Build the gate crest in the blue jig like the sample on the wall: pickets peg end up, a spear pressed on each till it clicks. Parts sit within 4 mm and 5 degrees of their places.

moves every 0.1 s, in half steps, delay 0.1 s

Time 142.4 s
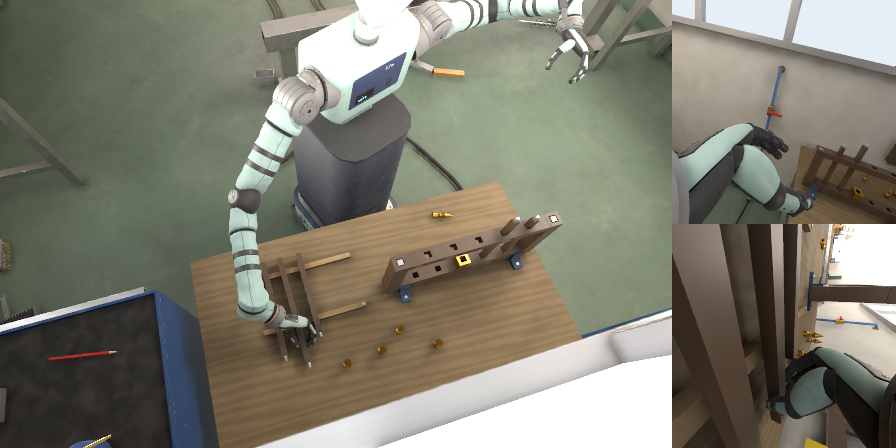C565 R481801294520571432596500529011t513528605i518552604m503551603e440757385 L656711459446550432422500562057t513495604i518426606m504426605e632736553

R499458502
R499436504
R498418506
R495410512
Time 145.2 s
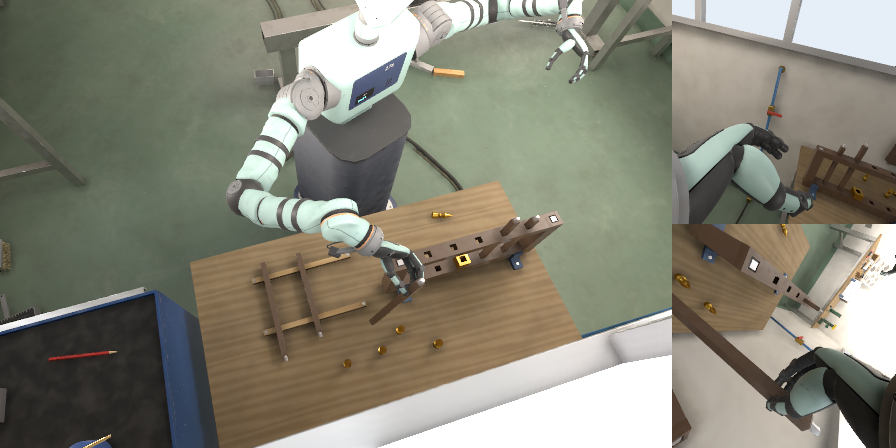C565 R543705308537530412585528545011t512527606i518552604m503551602e450717365 L656711459446550432422500562057t513495604i518426606m504426605e632736553

R594462550488510490500
R590460551488510490500
R589458553488510490500
R586458553489508488500e596502490
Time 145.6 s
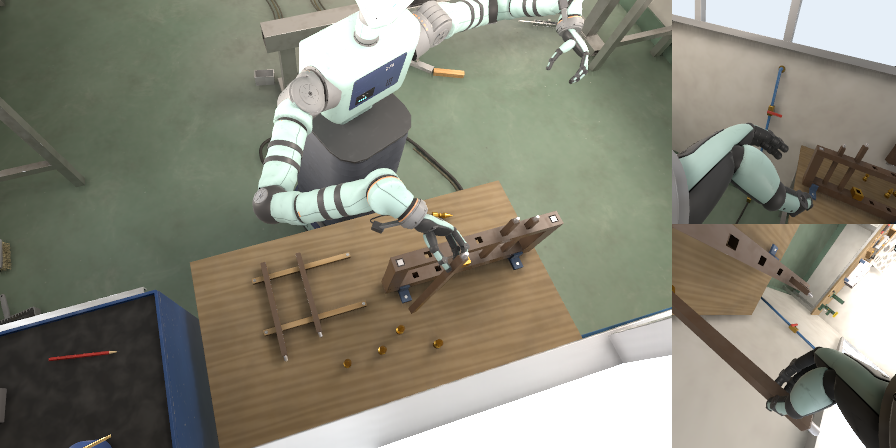C565 R564697318531520407590525536011t512527606i518552604m503551602e466716360 L656711459446550432422500562057t513495604i518426606m504426605e632736553

R584458556491508489500
R580456561492508488500
R576454565493508486500
R568454572496506486500
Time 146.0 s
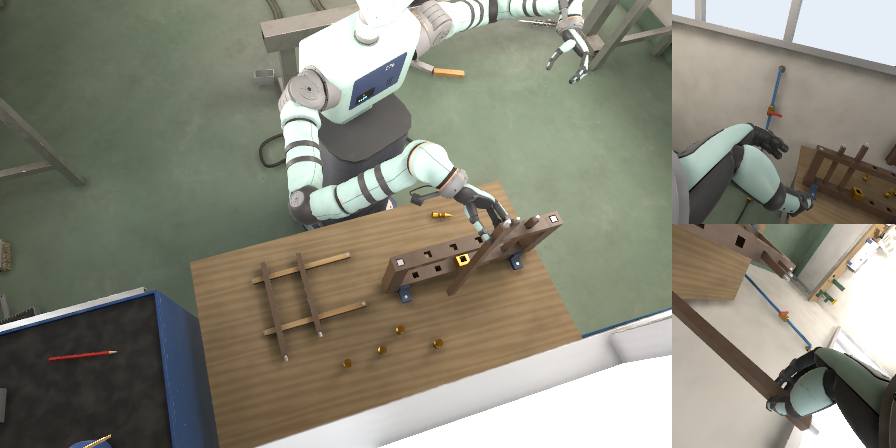C565 R583687330526511404594519528011t512527606i518552604m503551602e487714359 L656711459446550432422500562057t513495604i518426606m504426605e631736553

R558456576500506484500
R546462579504504483500
R534472577507502482500
R517492557506502487500
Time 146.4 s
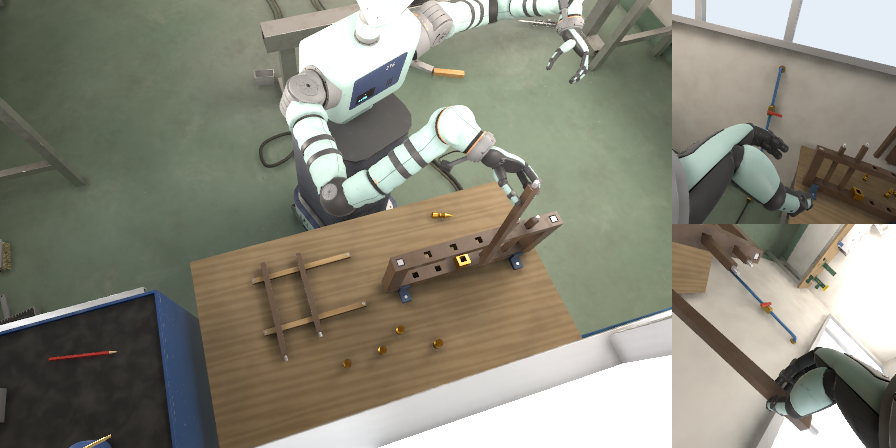C565 R596679347523510403597508524011t512527606i518552604m503551602e505711363 L657711459446550432422500562057t513495604i518426606m504426605e631736553

R505510534504502493500
R498510514503500497500
hold
R496498499
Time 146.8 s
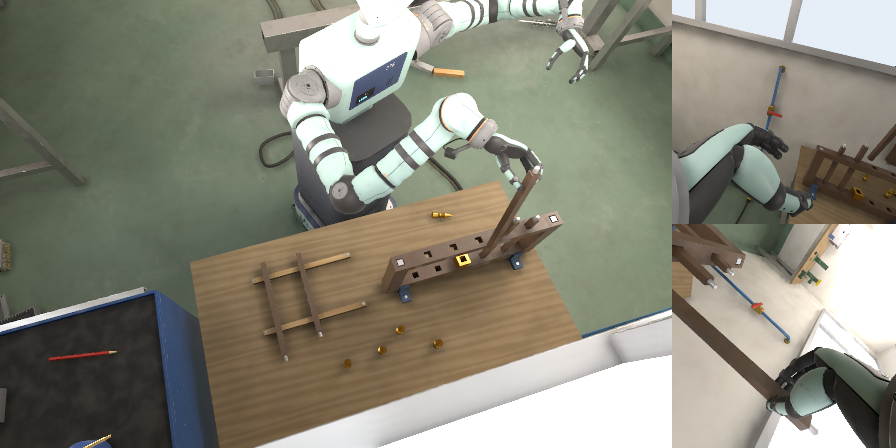C565 R598680354523511403597502523011t512527606i518552604m503551602e510712365 L656711459446550432422500562057t513495604i518426606m504426605e632736553

hold
hold
R496496502504500501500
R496494502509500505500
